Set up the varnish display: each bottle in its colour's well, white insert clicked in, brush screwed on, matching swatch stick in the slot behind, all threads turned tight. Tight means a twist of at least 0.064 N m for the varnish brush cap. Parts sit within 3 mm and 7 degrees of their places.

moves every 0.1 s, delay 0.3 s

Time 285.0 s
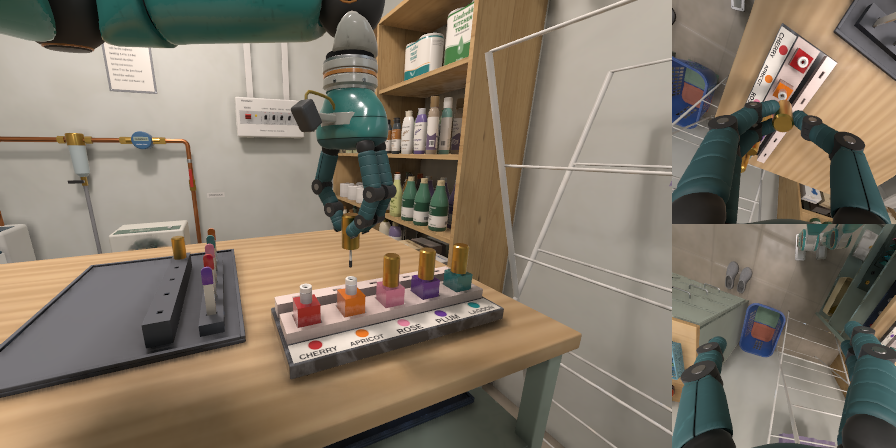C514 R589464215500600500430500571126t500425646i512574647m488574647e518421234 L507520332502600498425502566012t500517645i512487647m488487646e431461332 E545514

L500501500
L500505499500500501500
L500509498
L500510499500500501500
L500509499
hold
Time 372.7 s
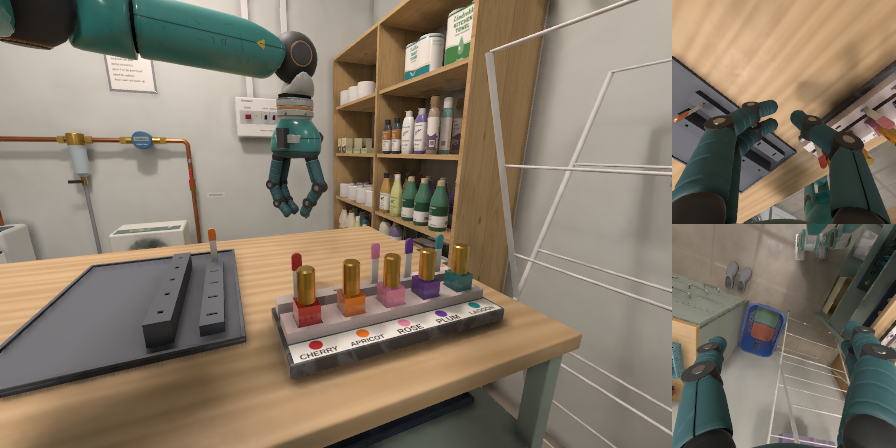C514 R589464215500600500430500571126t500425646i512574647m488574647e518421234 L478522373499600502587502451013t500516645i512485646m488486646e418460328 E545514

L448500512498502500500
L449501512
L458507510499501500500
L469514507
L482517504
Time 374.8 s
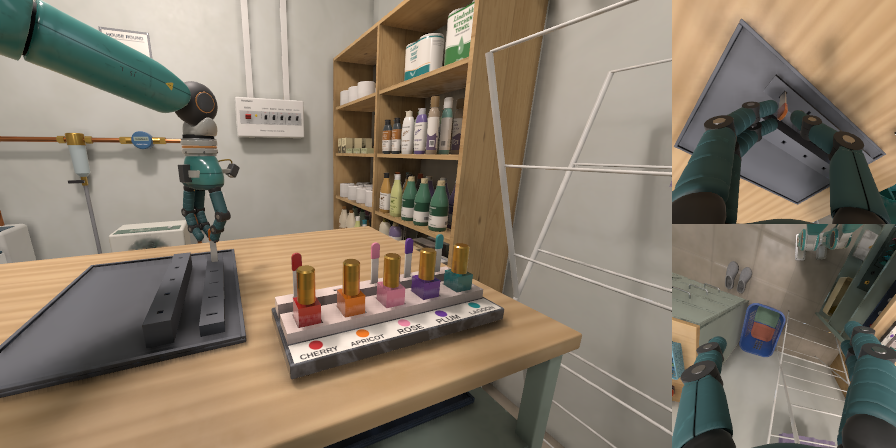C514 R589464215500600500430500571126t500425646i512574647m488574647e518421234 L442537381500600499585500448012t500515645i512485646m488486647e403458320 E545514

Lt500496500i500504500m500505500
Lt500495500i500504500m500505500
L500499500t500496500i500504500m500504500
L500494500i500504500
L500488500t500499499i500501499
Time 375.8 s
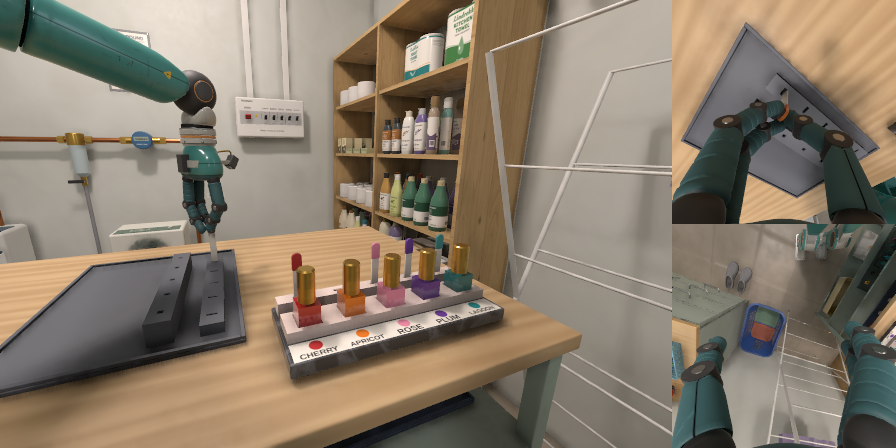C514 R589464215500600500430500571126t500425646i512574647m488574647e518421234 L442530381500600499585500447000t500506644i512492646m488497646e403457320 E545514

hold
hold
hold
L506493497500500501500
L514486492500499502500
L529489484500499503500e506496504
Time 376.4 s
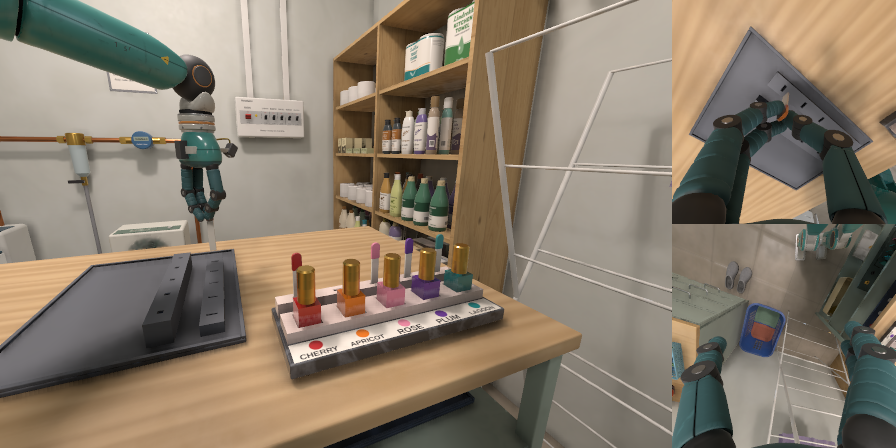C514 R589464215500600500430500571126t500425646i512574647m488574647e518421234 L442527382500600499585500447000t500506644i512492646m488497646e402456319 E545514

L541496477499498505500e513500508
L548499473499498506500e518505512
L549501472499498506500e523505514
L549500472499498505500e526508515
L549498472500498505500e530508515
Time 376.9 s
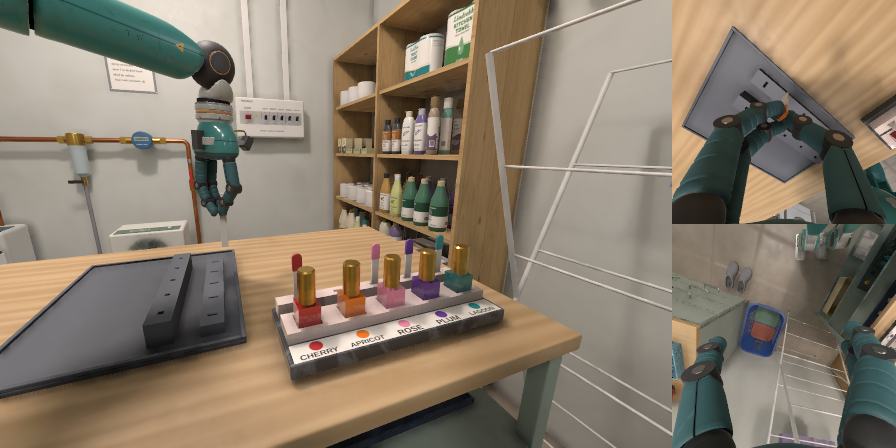C514 R589464215500600500430500571126t500425646i512574647m488574647e518421234 L455523374494600499586505449000t500506644i512492646m488497646e407456322 E545514

L549500471499498506500e536509516
L550500472499498506500e540508515
L549501472499498506500e543508513
L549499473500498505500
L547499473500498505500
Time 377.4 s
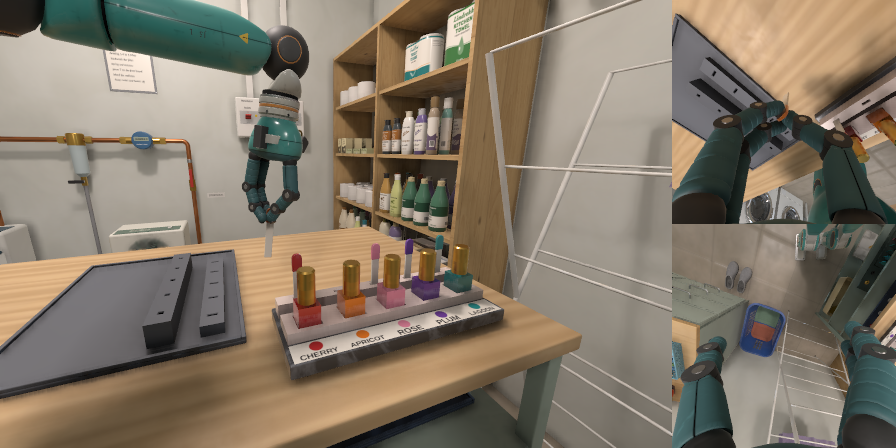C514 R589464215500600500430500571126t500425646i512574647m488574647e518421234 L481523358483599498587514452000t500506644i512492646m488497646e425460330 E545514

L543502475500499505500
L530507483500499504500
L516512491
L505510497
hold
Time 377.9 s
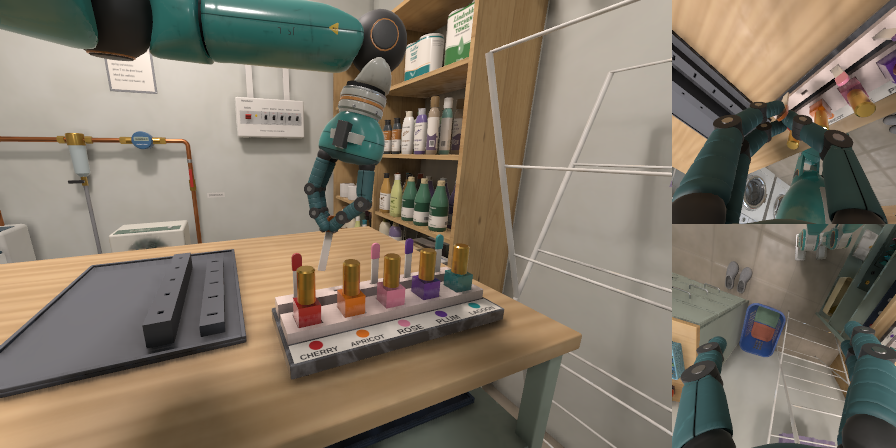C514 R589464215500600500430500571126t500425646i512574647m488574647e518421234 L505523344473596498586523454000t500506644i512492646m488497646e448464334 E545514

hold
hold
L500503499i500505498
L500506499499501501500
L500507499
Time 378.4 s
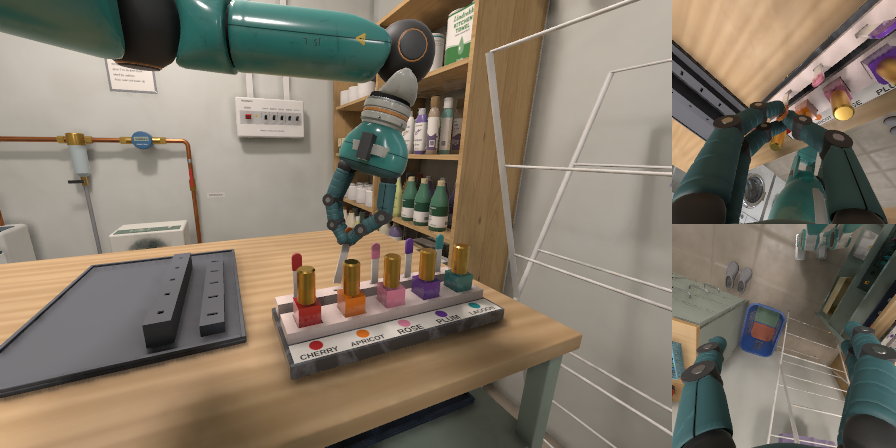C514 R589464215500600500430500571126t500425646i512574647m488574647e518421234 L507526343472596497586524455000t500506644i512492646m488497646e449465334 E545514

L501505500
L502503500
L502502501
L501502501501500498500
L499501500501500496500
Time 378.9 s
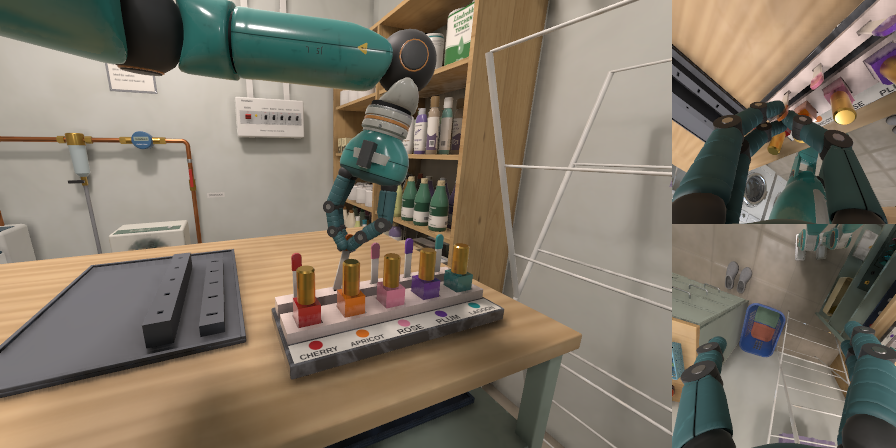C514 R589464215500600500430500571126t500425646i512574647m488574647e518421234 L507528343471596497585524454000t500506644i512492646m488497646e450466334 E545514

L496500499502500494500
L494501498503500492500
L496501498502500494500
hold
L500500500
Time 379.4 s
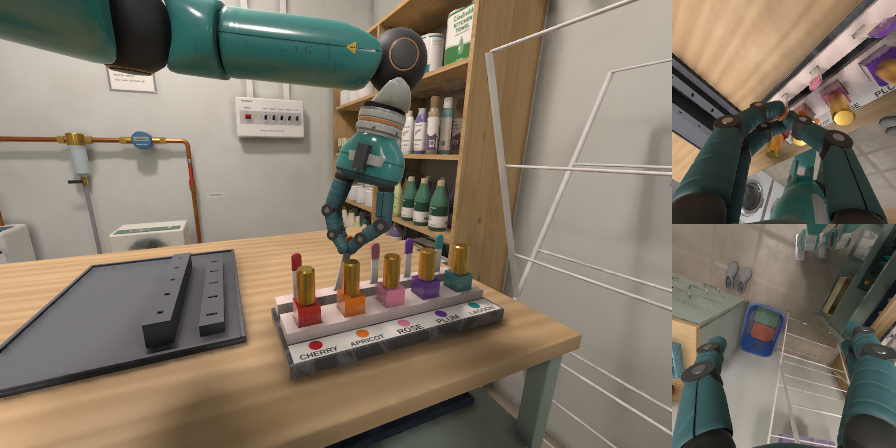C514 R589464215500600500430500571126t500425646i512574647m488574647e518421234 L506529342481598500588517455000t500506644i512492646m488497646e444466334 E545514

hold
hold
Lt500496499
hold
hold
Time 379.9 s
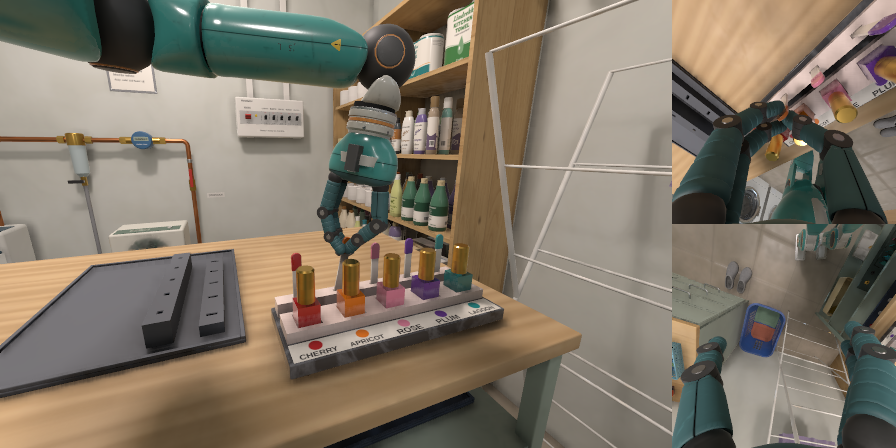C514 R589464215500600500430500571126t500425646i512574647m488574647e518421234 L506529342481598500588517455000t500506644i512492646m488497646e443466334 E545514

Li500506498
L499500500t500495498
hold
hold
L496501499502500495500
L493503498504500491500
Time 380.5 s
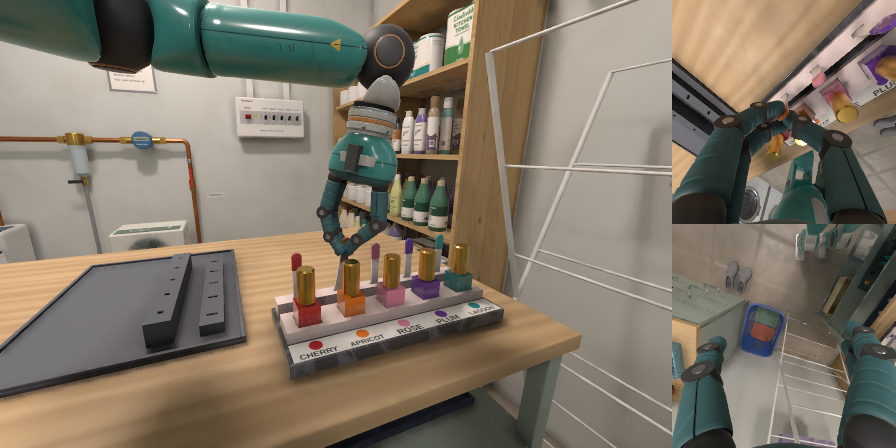C514 R589464215500600500430500571126t500425646i512574647m488574647e518421234 L506529342481598500588517455000t500506645i512493646m488497646e442466334 E545514

L491503497504500490500
L492504497503500491500
L496506498502500494500
L499509499
L500506500
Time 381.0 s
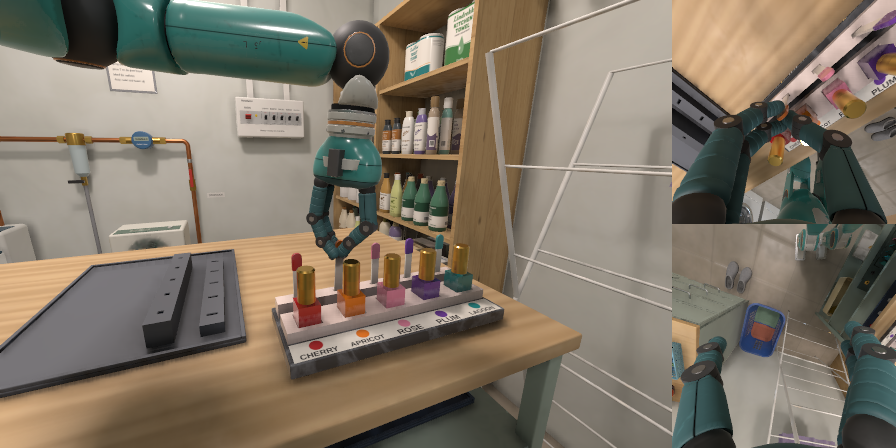C514 R589464215500600500430500571126t500425646i512574647m488574647e518421234 L503531341495600505589507456000t500506645i512493646m488497646e432464332 E545514

hold
hold
hold
Lt500498499i500503499m500502499
Lt500501500i500501500m500501500
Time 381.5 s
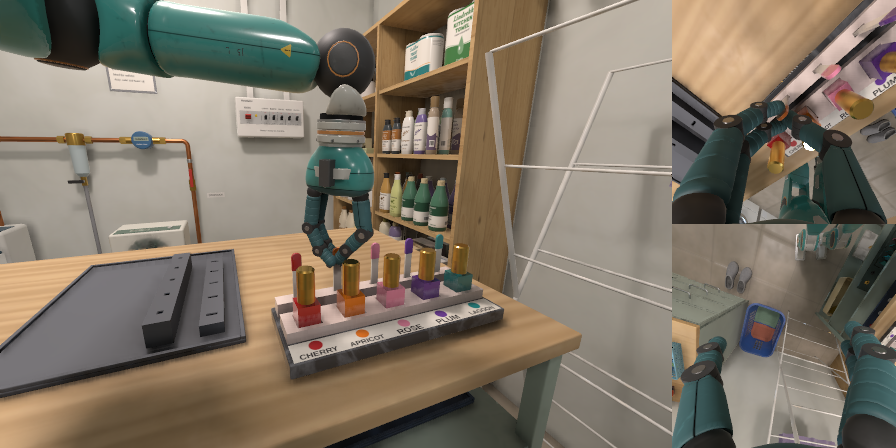C514 R589464215500600500430500571126t500425646i512574647m488574647e518421234 L503533341497600506589506456000t500506645i512493646m488497646e430465332 E545514

Lt500502500i500498500m500498500
Lt500503500i500497500m500497500
Lt500504500i500496500m500495500
Lt500508500i500492500m500491500
Li500494500m500491500
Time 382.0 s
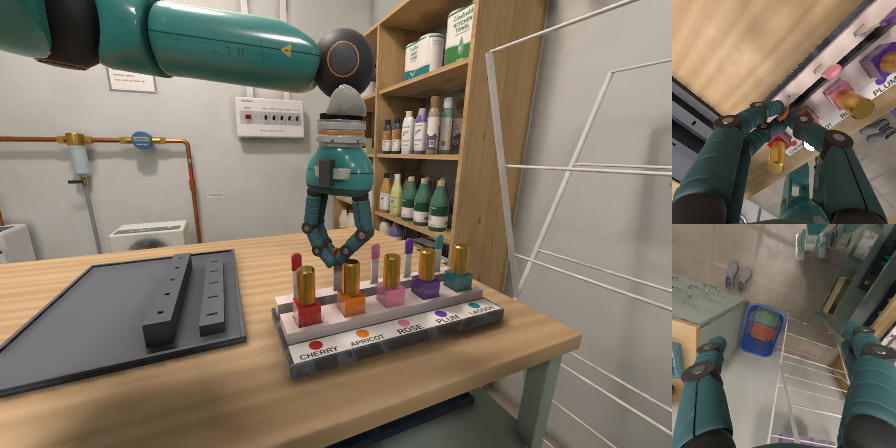C514 R589464215500600500430500571126t500425646i512574647m488574647e518421234 L503533341497600506589506456000t500508645i512491646m488496646e430465332 E545514

Li500497500m500493501
hold
hold
hold
hold
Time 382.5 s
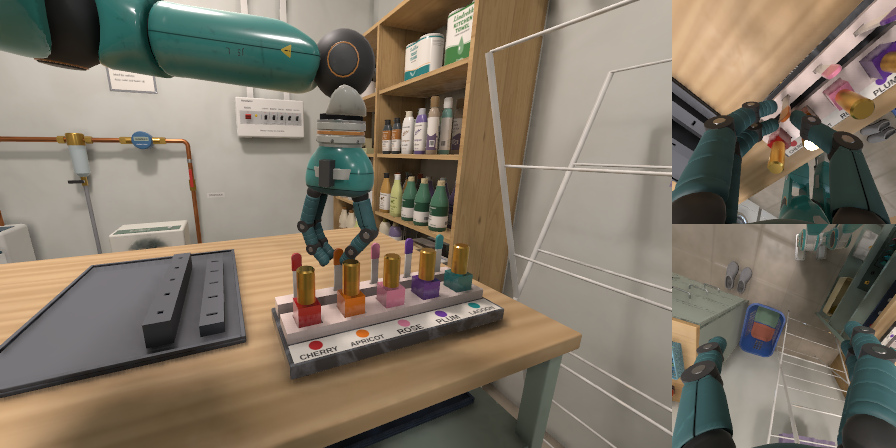C514 R589464215500600500430500571126t500425646i512574647m488574647e518421234 L503533341497600506589506456013t500516645i512485646m488486647e430465332 E545514

L500491500
L501482500
L501474501
L502470502499500500500t500505500i500496500m500495500
L504466502498499499500t500513500i500487500m500487500
L506465503498499499500t500518500i500482500m500482500
L508464505498500499500e507486499
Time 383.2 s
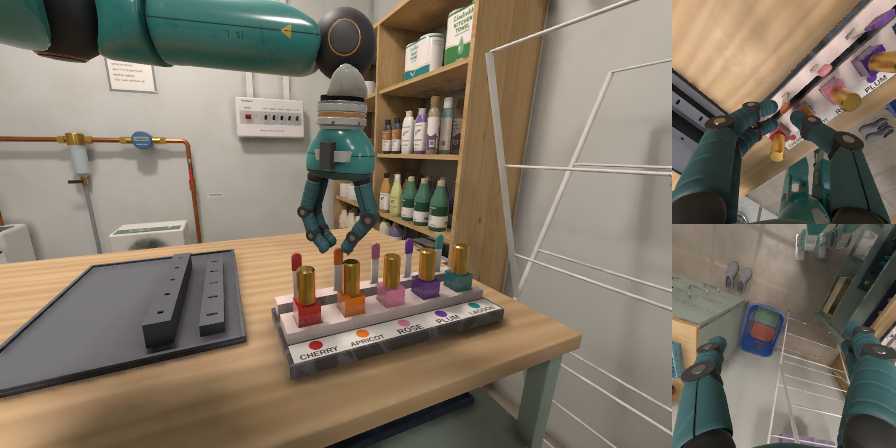C514 R589464215500600500430500571126t500425646i512574647m488574647e518421234 L503525341497600506589506455013t500516645i512485646m488486647e430462332 E545514

L509465506497500498500t500508500
L508472505497500498500
L506481504
L503490502499500500500
hold
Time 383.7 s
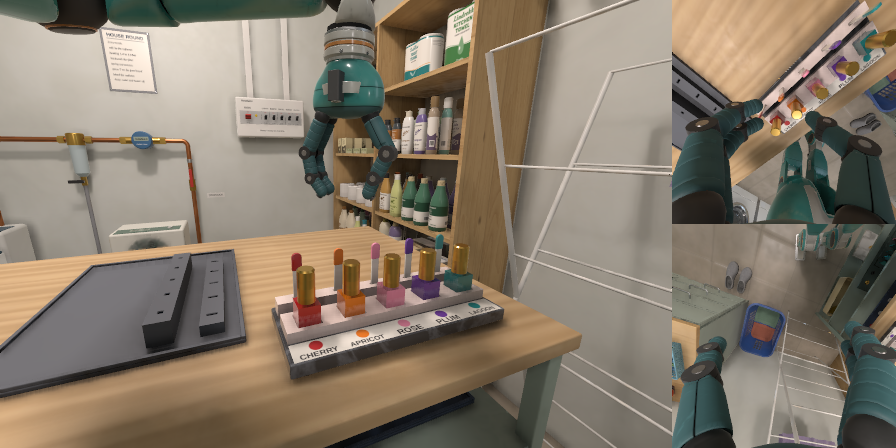C514 R589464215500600500430500571126t500425646i512574647m488574647e518421234 L507505344500600501590500456049t500534645i512467646m488467647e434456331 E545514

hold
hold
hold
hold
hold
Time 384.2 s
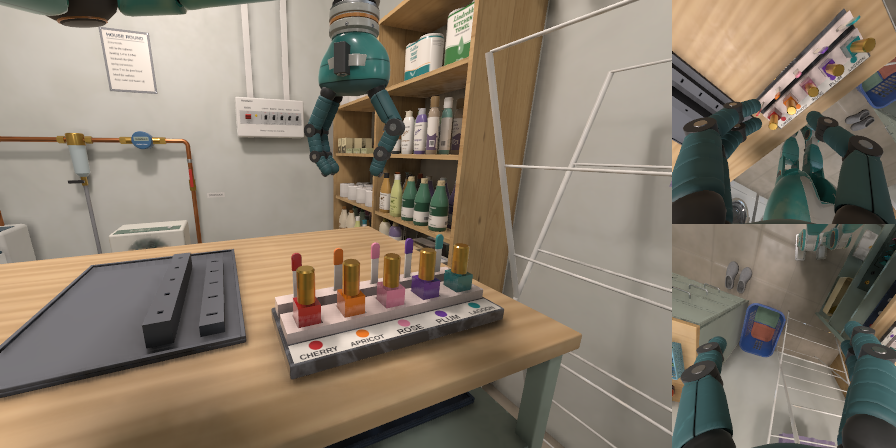C514 R589464215500600500430500571126t500425646i512574647m488574647e518421234 L508502344500600500590500456050t500534645i512467646m488467647e435455331 E545514

hold
hold
hold
hold
hold
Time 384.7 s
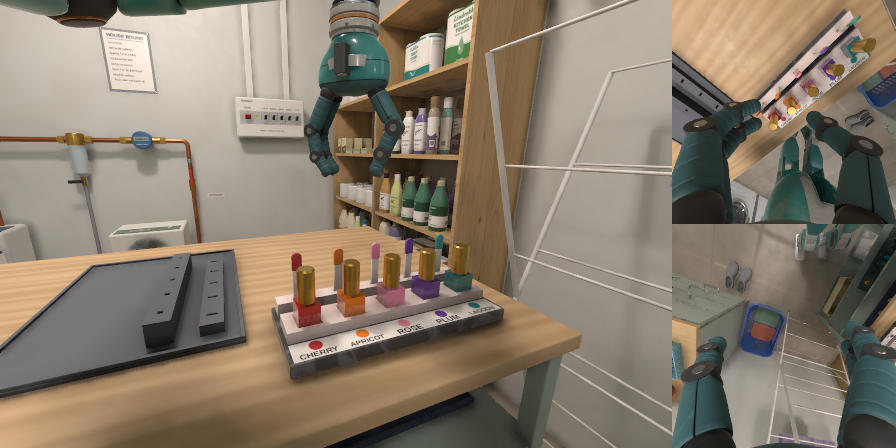C514 R589464215500600500430500571126t500425646i512574647m488574647e518421234 L508502344500600500590500456050t500534645i512467646m488467647e435455331 E545514

done
